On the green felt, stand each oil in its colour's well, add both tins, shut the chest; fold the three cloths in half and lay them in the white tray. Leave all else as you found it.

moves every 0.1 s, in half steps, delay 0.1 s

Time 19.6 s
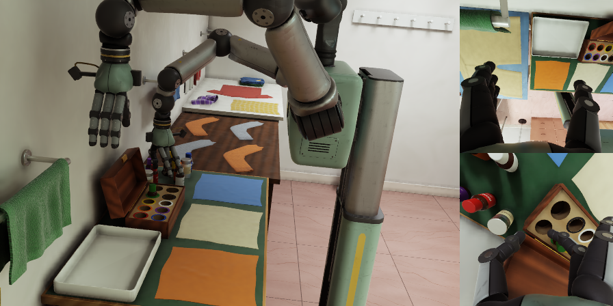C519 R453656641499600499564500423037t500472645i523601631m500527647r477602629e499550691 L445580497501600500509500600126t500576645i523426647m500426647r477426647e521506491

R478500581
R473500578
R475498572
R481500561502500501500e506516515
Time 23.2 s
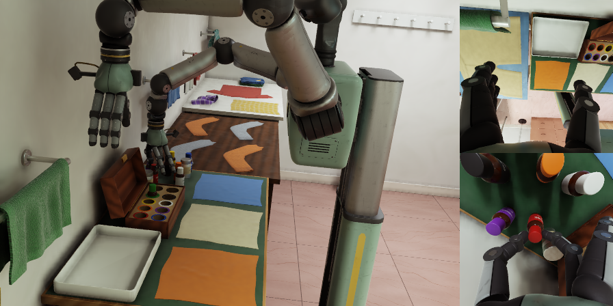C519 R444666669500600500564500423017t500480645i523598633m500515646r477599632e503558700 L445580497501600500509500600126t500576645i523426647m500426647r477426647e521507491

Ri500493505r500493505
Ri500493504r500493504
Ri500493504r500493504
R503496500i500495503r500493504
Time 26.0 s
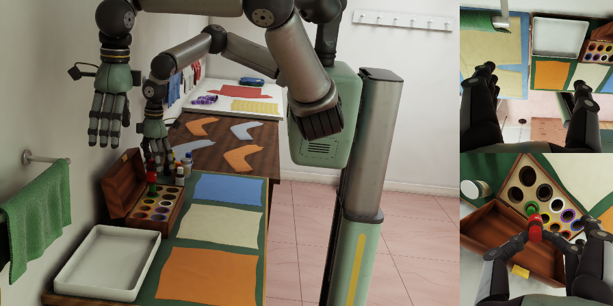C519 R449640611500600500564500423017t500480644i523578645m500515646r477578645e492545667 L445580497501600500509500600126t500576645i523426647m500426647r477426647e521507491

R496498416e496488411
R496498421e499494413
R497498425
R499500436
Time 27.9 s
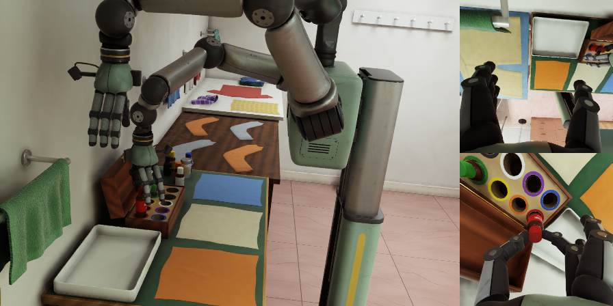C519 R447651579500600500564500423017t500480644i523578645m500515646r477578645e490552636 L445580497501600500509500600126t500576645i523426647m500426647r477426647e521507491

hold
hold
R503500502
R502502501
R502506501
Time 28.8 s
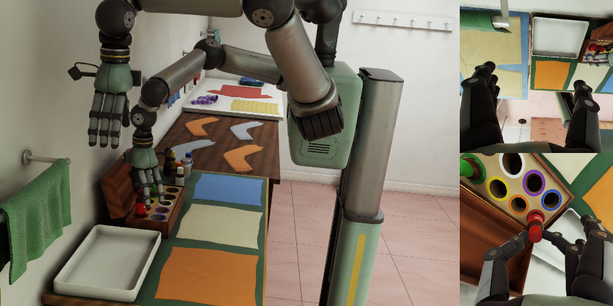C519 R446653579499600499564500423017t500480644i523578645m500515646r477578645e489554636 L445580497501600500509500600126t500576645i523426647m500426647r477426647e521507491

R503510500
R503512500
R503514502
R503520502
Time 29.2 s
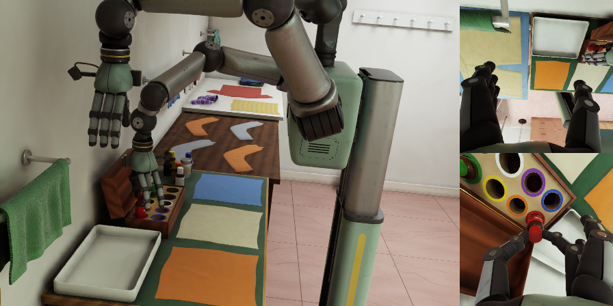C519 R446656579499600499564500423017t500480644i523578645m500515646r477578645e489555636 L445580497501600500509500600126t500576645i523426647m500426647r477426647e521507491

R503522502
R503522502
R502518501
R503514502
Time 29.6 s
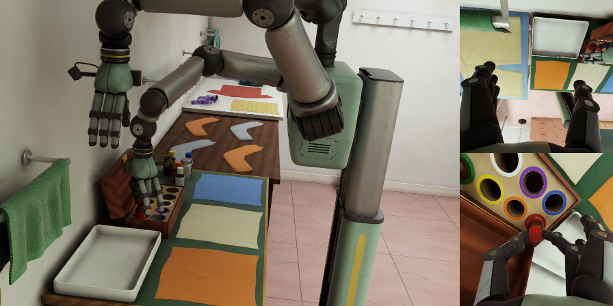C519 R447661579499600499564500423017t500480644i523578645m500515646r477578645e489559635 L445580497501600500509500600126t500576645i523426647m500426647r477426647e521507491

R503510502
R503506502
R502502501
hold
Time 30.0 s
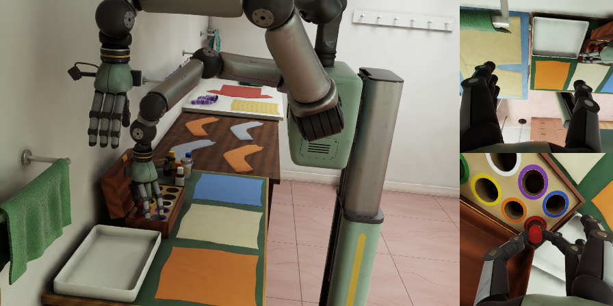C519 R447664579499600499564500423017t500480644i523578645m500515646r477578645e489561635 L445580497501600500509500600126t500576645i523426647m500426647r477426647e521507491

R503498502
hold
R503498502
Rt500510497m500487495
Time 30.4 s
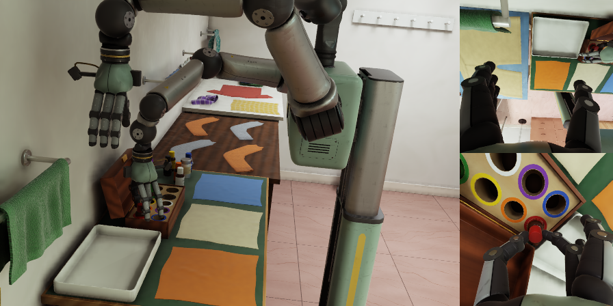C519 R446664579499600499564500423017t500480644i523578645m500515646r477578645e488561635 L445580497501600500509500600126t500576645i523426647m500426647r477426647e521507491

Rt500503499m500495499
Rt500499500m500501500
hold
Rt500499500
Rt500499500m500500499
Rt500497500m500503500
Rt500492500i500508496m500509500r500508496
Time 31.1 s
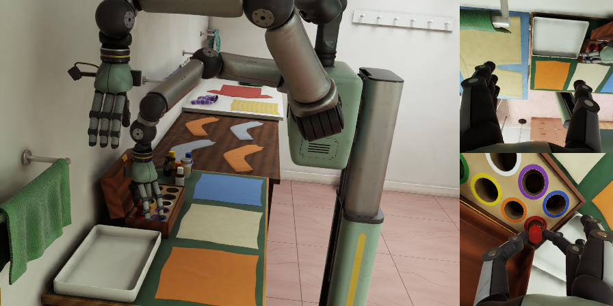C519 R446664579499600499564500423021t500478644i523578645m500517646r477578645e488561635 L445580497501600500509500600126t500576645i523426647m500426647r477426647e521507491

Rt500491500i500514493m500510500r500514492
Rt500494500i500514492m500507500r500514492
Rt500498500i500513491r500513491
Rt500501500i500512491r500510493
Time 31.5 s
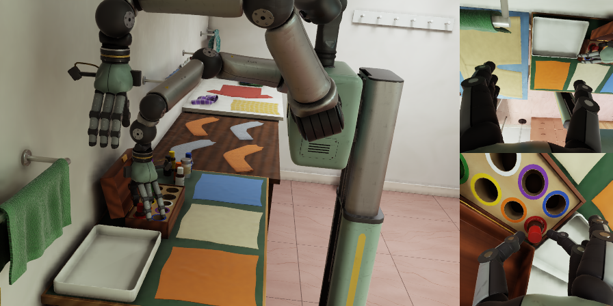C519 R447664579499600499564500423037t500471645i523590639m500526646r477589639e488561635 L445580497501600500509500600126t500576645i523426647m500426647r477426647e521507491

Rr500508494
Ri500506495
Rr500504497
Rr500503498
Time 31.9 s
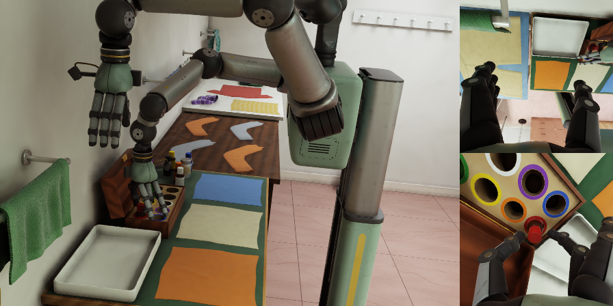C519 R447664579499600499564500423037t500472645i523601630m500526646r477599631e488561635 L445580497501600500509500600126t500576645i523426647m500426647r477426647e521507491

Rr500503498
hold
R503492502
R503484502
R503472502
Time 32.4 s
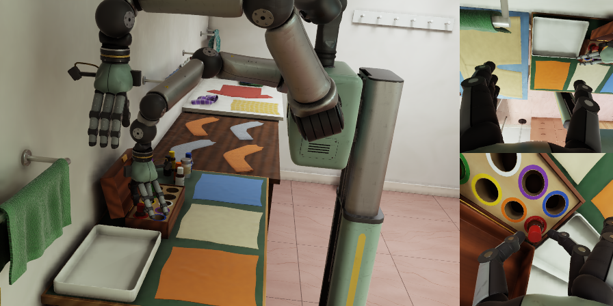C519 R447662579499600499564500423037t500472645i523602629m500526646r477603629e489560635 L445580497501600500509500600126t500576645i523426647m500426647r477426647e521507491

R504464505
R505468519500498500500e502474514
R509480540
R512488560500496500500
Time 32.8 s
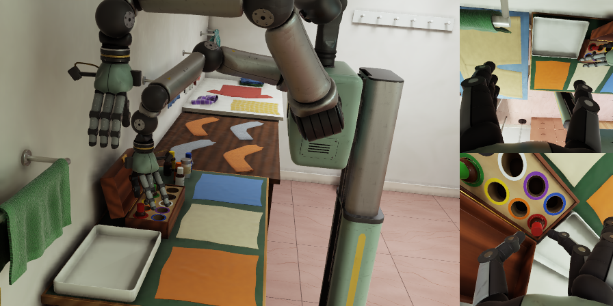C519 R447656582499600499564500424037t500472645i523602629m500526646r477603629e489556638 L445580496501600500509500600126t500576645i523426647m500426647r477426647e521507491

R515496575500494500500
R518498582500492500500
R520498586500492500500
R520498586500492500500e511484571
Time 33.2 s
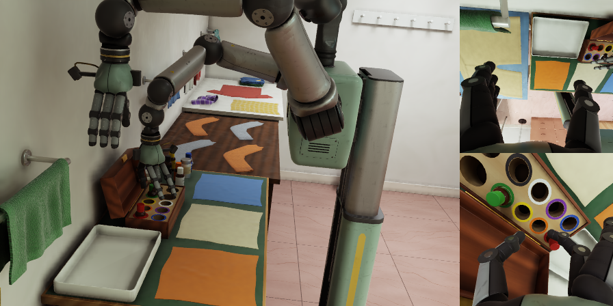C519 R451656601499600499569500427037t500472645i523602629m500526646r477603629e489552658 L445580497501600500509500600126t500576645i523426647m500426647r477426647e521507491

R518498585500494500500
R520498586501494498500
R520498589501492498500
R518498587500492500500
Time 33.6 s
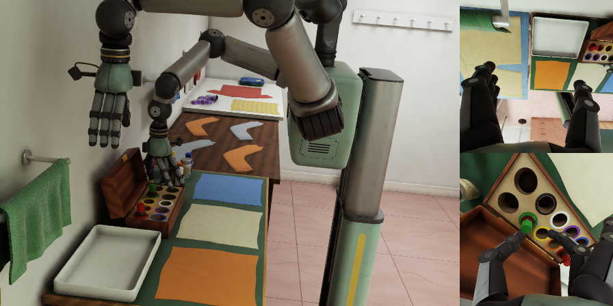C519 R454656619500600499573500431037t500472645i523602629m500526646r477603629e493548674 L445580497501600500509500600126t500576645i523426647m500426647r477426647e521507491

R518498587500494500500
R518500585500494500500e528490559
R516498583502492501500
R518498585503492500500
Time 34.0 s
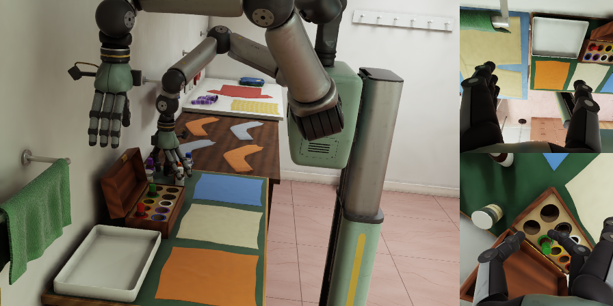C519 R458656636499600499576500435037t500472645i523602629m500526646r477603629e498547686 L445580497501600500509500600126t500576645i523426647m500426647r477426647e521507491

R520498586501494498500e535506563
R518498585500494500500e539518568
R518500587500492500500e541514562
R520500586500492500500e541508552
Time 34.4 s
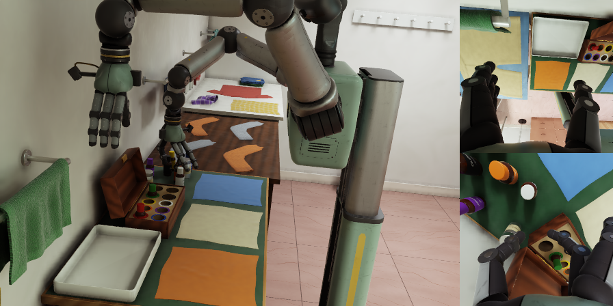C519 R461656655500600500579500439037t500472645i523602629m500526646r477603629e506548701 L445580497501600500509500600126t500576645i523426647m500426647r477426647e521507491

R518498585502494501500e542520553
R517498576502494501500e539520545
R516500571501494498500
R513502555501496498500
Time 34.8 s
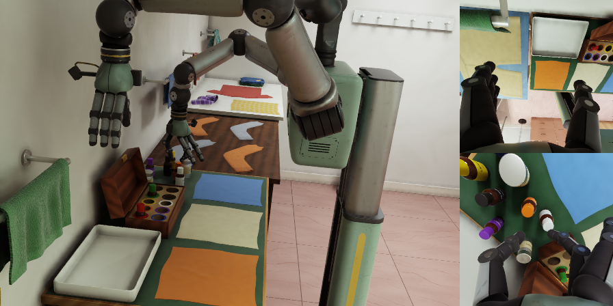C519 R465656672500600500582500443037t500472645i523602629m500526646r477603629e516551713 L445580497501600500509500600126t500576645i523426647m500426647r477426647e521507491

R509506537502498501500
R504510518
R502510504
R503506500500500500500
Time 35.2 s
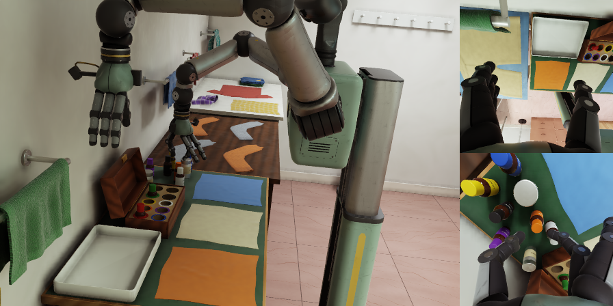C519 R466658679500600500583500445037t500472645i523602629m500526646r477603629e521552717 L445580497501600500509500600126t500576645i523426647m500426647r477426647e521507491

R503502500
hold
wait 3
R501500498
hold
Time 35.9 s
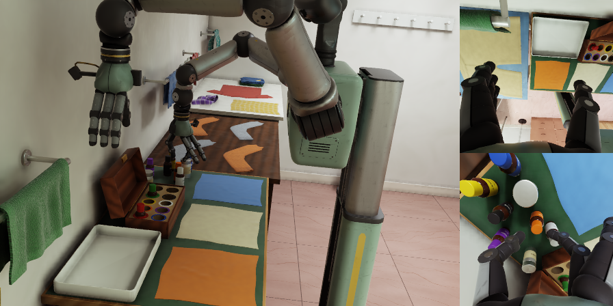C519 R466659679500600500583500445037t500472645i523602629m500526646r477603629e521553717 L445580497501600500509500600126t500576645i523426647m500426647r477426647e521507491

R501498498
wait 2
R503502500
R503506500
R503514500
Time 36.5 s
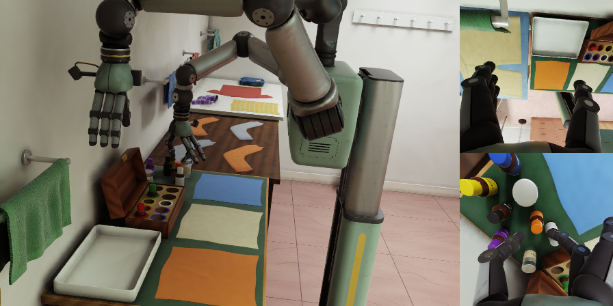C519 R466659679500600500583500445037t500472645i523602629m500526646r477603629e521553717 L445580497501600500509500600126t500576645i523426647m500426647r477426647e521507491

R503520500e493522499
R502522497e491524498
R504522498e494524501
R503516500
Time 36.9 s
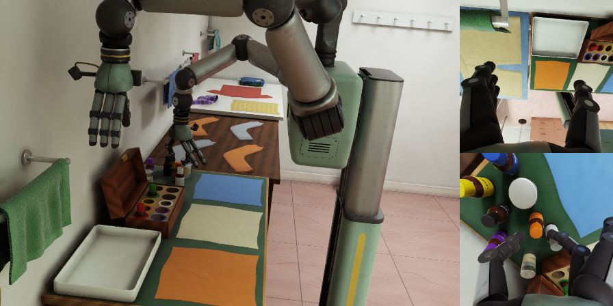C519 R466663679500600500583500445037t500472645i523602629m500526646r477603629e520556717 L445580497501600500509500600126t500576645i523426647m500426647r477426647e521507491

R503508500
hold
R503500500
hold
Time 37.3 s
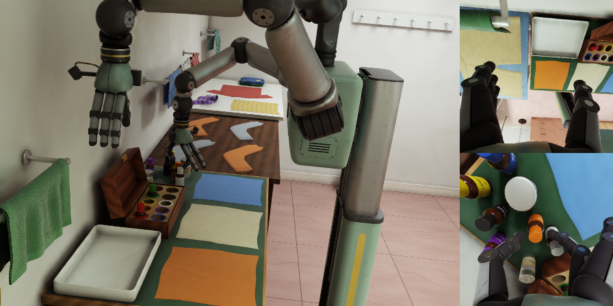C519 R467666679500600500583500445037t500472645i523602629m500526646r477603629e519559718 L445580497501600500509500600126t500576645i523426647m500426647r477426647e521507491

hold
Rt500503500m500497500
Rt500504500m500495500
Rt500504500
Rt500504500m500496500
Rt500504500m500496500
Rt500504500m500496500
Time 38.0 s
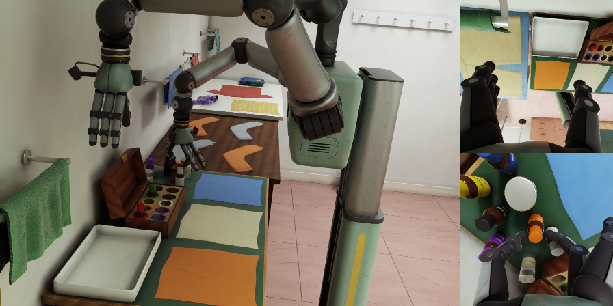C519 R467666679500600500583500445028t500476644i523602629m500522646r477603629e520559718 L445580497501600500509500600126t500576645i523426647m500426647r477426647e521507491

Rt500504500m500496500
Rt500504500m500496500
Rt500504500m500496500
Rt500500501m500499500
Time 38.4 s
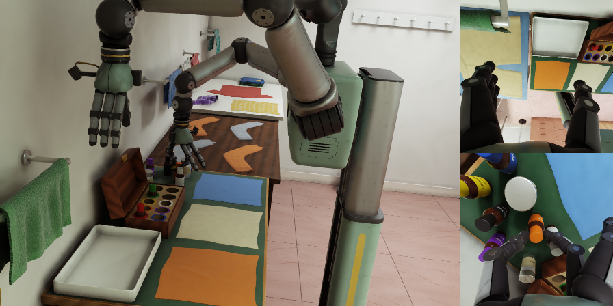C519 R467666679500600500583500445020t500480645i523602629m500517647r477603629e520559718 L445580497501600500509500600126t500576645i523426647m500426647r477426647e521507491

Rt500504499i500498502m500492497r500498501
Rt500509497i500495504m500485494r500495504
Rt500512495i500494505m500481492r500494505
Rt500512495i500494505m500483493r500494505
Rt500513495i500494505m500482493r500494505
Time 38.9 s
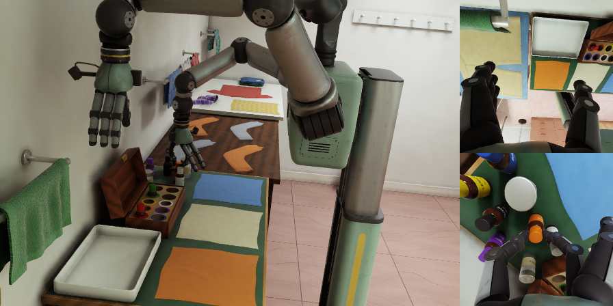C519 R467666679500600500583500445017t500480645i523598632m500516646r477599632e520559718 L445580497501600500509500600126t500576645i523426647m500426647r477426647e521507491

Ri500493505r500494505
Ri500493504r500493505
Ri500493504r500493504
Ri500493504r500496503
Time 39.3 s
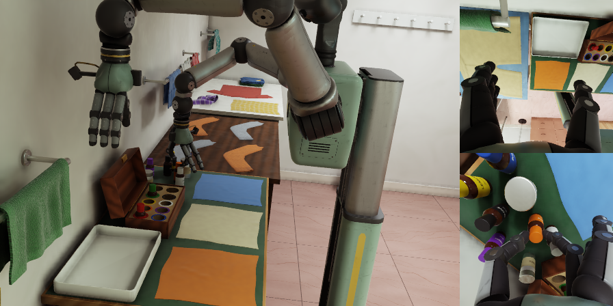C519 R467666679500600500583500445017t500481644i523589639m500516646r477591639e520559718 L445580497501600500509500600126t500576645i523426647m500426647r477426647e521507491

R503496500i500493504r500496503
R503490500i500493504r500495503
R502478501i500493503r500499500
R503466500
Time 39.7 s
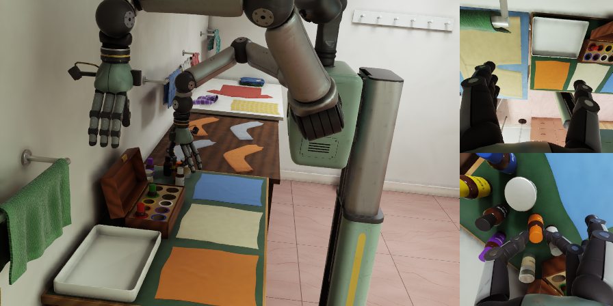C519 R467665679500600500583500445017t500481644i523583643m500516646r477586642e520558718 L445580497501600500509500600126t500576645i523426647m500426647r477426647e521507491

R503454500r500500499
R501442498i500499501r500496502
R503436500r500494503
R503434500r500494503
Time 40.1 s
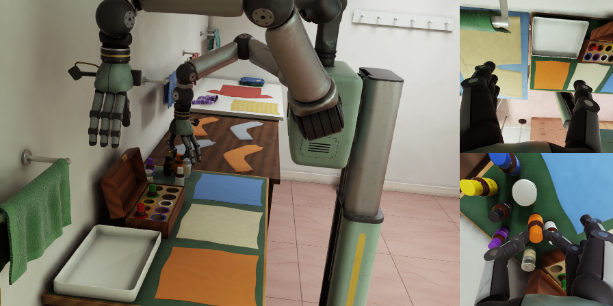C519 R466656679499600500583500445017t500481644i523578645m500516646r477584642e522554719 L445580497501600500509500600126t500576645i523426647m500426647r477426647e521507491

R501436493e502468491
R499444479e491468483
R493462457501502498500
R487484432501504498500
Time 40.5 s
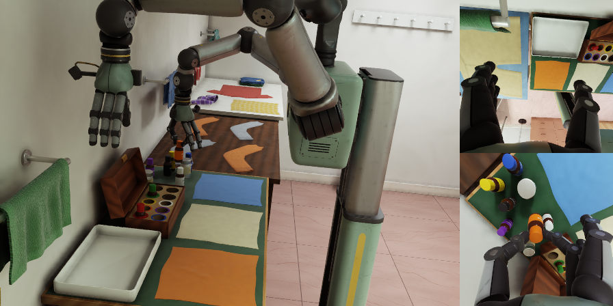C519 R466642677500600500583500445017t500481644i523578645m500516646r477579645e524548718 L445580497501600500509500600126t500576645i523426647m500426647r477426647e521507491

R484496417500506500500
R483500411e448482442
R483498414500504500500e450472434
R484496412498506499500e450482431
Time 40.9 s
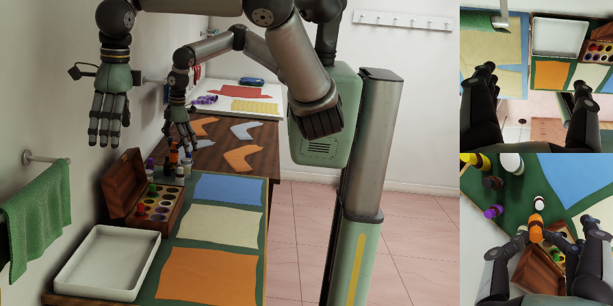C519 R462641660500600500581500442017t500481644i523578645m500516646r477579645e514545708 L445580497501600500509500600126t500576645i523426647m500426647r477426647e521507491

R484498412498506499500
R484498412499504502500
R483498414499504502500
R484498417500506500500
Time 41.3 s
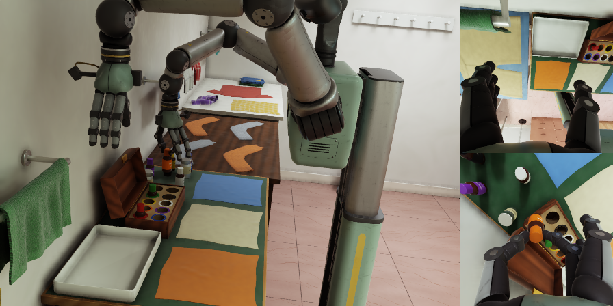C519 R458640640500600500579500439017t500481644i523578645m500516646r477579645e503542693 L445580497501600500509500600126t500576645i523426647m500426647r477426647e521507491

R483498414500506500500
R483498414499504502500e469502426
R485500415497504500500e473504424
R485498415500504500500
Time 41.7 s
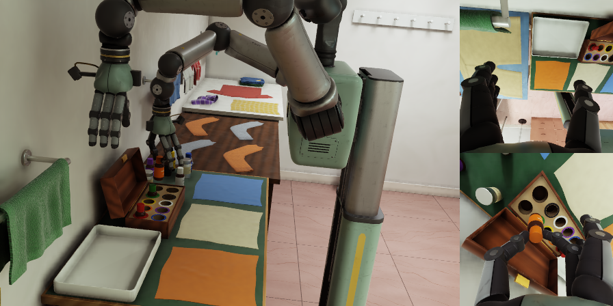C519 R454640621500600501576500436017t500481644i523578645m500516646r477579645e495543677 L445580497501600500509500600126t500576645i523426647m500426647r477426647e521507491

R485498418500504500500
R486498421499506502500
R487500429
R490500441499504502500
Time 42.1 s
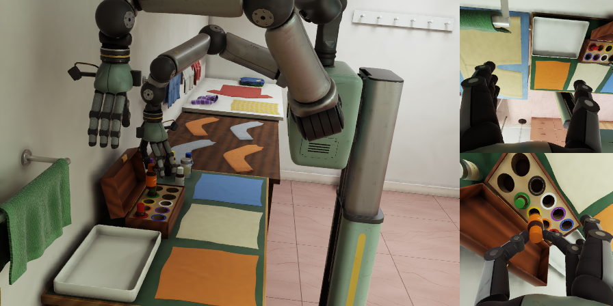C519 R449641600500600501574500432017t500481644i523578645m500516646r477579645e490546656 L445580496501600500509500600126t500576645i523426647m500426647r477426647e521507491

R495508458
R497524478
R501534493
R502534501
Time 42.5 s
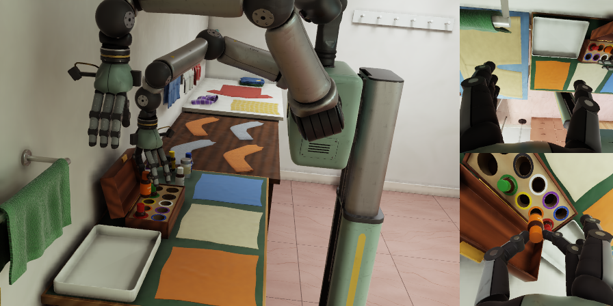C519 R448643592500600500573500431017t500481644i523578645m500516646r477579645e490548649 L445580496501600500509500600126t500576645i523426647m500426647r477426647e521507491

R502530504
R502520501
R503508500
hold
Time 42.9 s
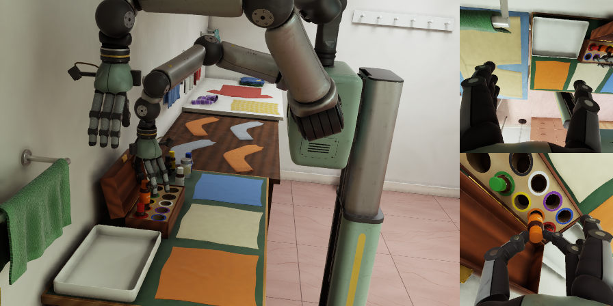C519 R447650592500600500573500431017t500481644i523578645m500516646r477579645e489553649 L445580497501600500509500600126t500576645i523426647m500426647r477426647e521507491

R503498502
hold
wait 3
R502498504
hold
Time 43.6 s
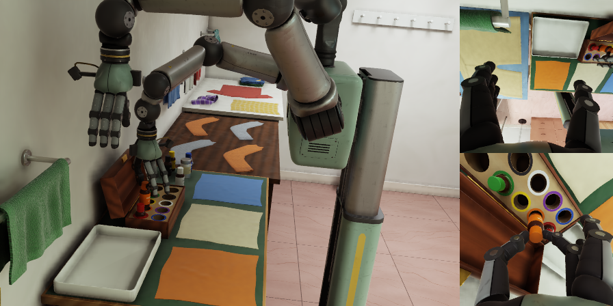C519 R448651592500600500573500431017t500481644i523578645m500516646r477579645e488553649 L445580497501600500509500600126t500576645i523426647m500426647r477426647e521507491

hold
hold
R505500504498500499500
R505502504497500498500
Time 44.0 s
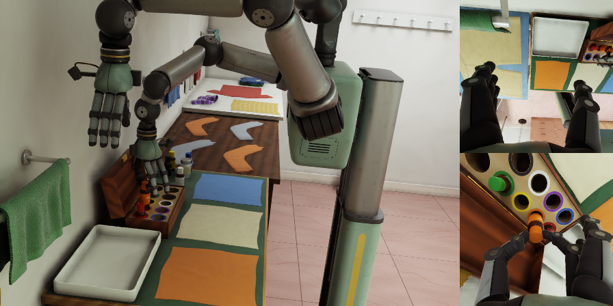C519 R448651592500600500573500431017t500481644i523578645m500516646r477579645e488553650 L445580497501600500509500600126t500576645i523426647m500426647r477426647e521507491

R503504502
R503506502497500500500
R503508502
R503508502
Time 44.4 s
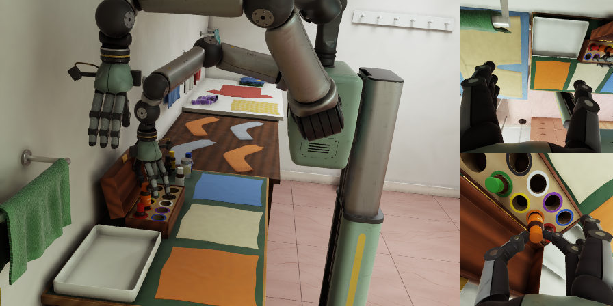C519 R448652592501600498573498431017t500481644i523578645m500516646r477579645e488554651 L445580497501600500509500600126t500576645i523426647m500426647r477426647e521507491

R502508501
R502510501
R503514502
R503516502
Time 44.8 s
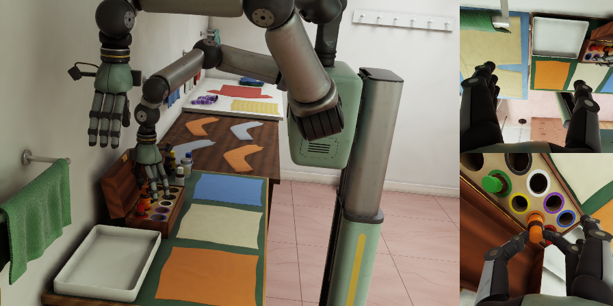C519 R448655592501600498573498432017t500481644i523578645m500516646r477579645e488555651 L445580497501600500509500600126t500576645i523426647m500426647r477426647e521507491

R503518502e499508489
R502522501
R502522501
R503518502
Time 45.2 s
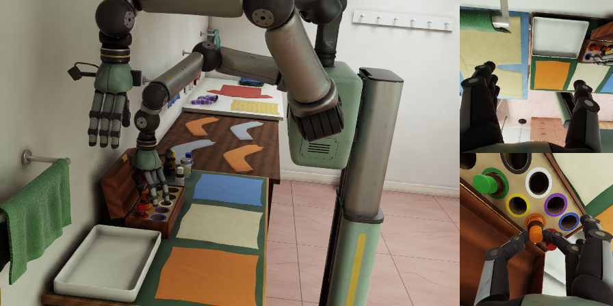C519 R448660592501600498573498432017t500481644i523578645m500516646r477579645e488558650 L445580497501600500509500600126t500576645i523426647m500426647r477426647e521507491

R503514502
R503510502
R503506502
R502504501
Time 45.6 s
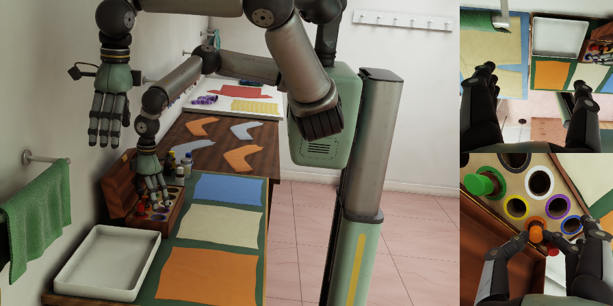C519 R448663592501600498573498432017t500481644i523578645m500516646r477579645e487560649 L445580497501600500509500600126t500576645i523426647m500426647r477426647e521507491

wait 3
Rt500506498m500491497
Rt500501500m500499500
Rt500499500m500501500
Rt500499500
Rt500499500m500500499
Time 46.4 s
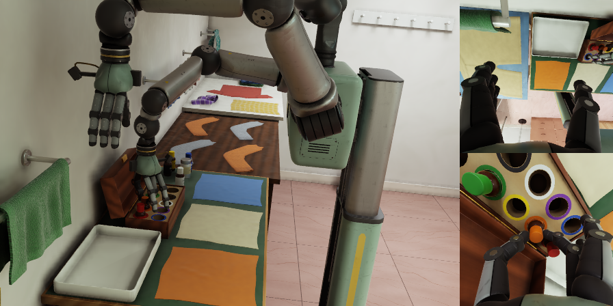C519 R448664592501600498573498432021t500479645i523578645m500518646r477579645e487560649 L445580497501600500509500600126t500576645i523426647m500426647r477426647e521507491

Rt500499500m500501500
Rt500495500i500502499m500505500r500502499
Rt500490500i500513493m500510500r500512493
Rt500492500i500516491m500508500r500514492
Rt500496500i500516490r500514492
Ri500513491m500501500r500512492
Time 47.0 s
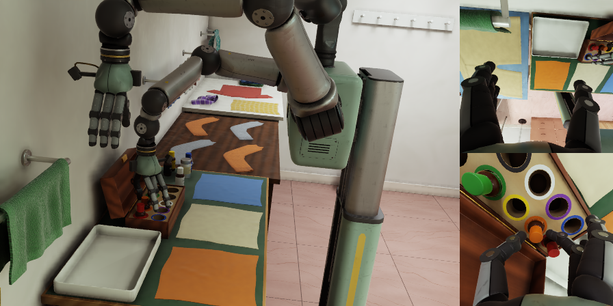C519 R448664592501600498573498432035t500472645i523587640m500525646r477587640e487560649 L445580497501600500509500600126t500576645i523426647m500426647r477426647e521507491

Ri500510492r500510492
Rr500506495
hold
Rr500504496
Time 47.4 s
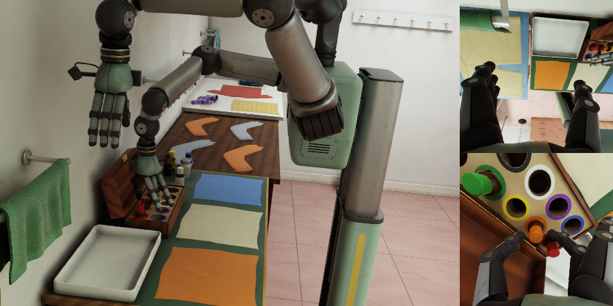C519 R448664592501600498573498432037t500471645i523600632m500527647r477599633e487560649 L445580497501600500509500600126t500576645i523426647m500426647r477426647e521507491

Ri500503498
hold
R503496502i500504496
R503490502r500502498
